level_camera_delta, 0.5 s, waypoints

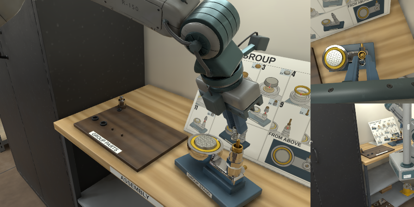R 166 271 438, 38 89 24, 54 0 -84, 13. Camera 468, 0 45 89, 100 0 0

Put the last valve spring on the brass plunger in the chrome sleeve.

R512501509500500500487
